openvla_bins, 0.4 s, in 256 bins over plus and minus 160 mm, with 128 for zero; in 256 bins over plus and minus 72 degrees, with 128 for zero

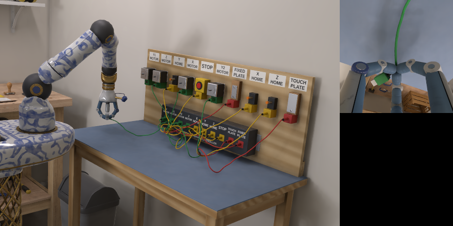R -305 30 2103, -8 97 23, -80 8 -60, 2, tips 0 -8 132, 8 4 132, -8 5 133. Base. Camera 582, 7 -97 -23

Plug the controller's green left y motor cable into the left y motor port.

129 125 128 128 128 128 0 128 128 128 128 128 128 128 128 128 128 128 128
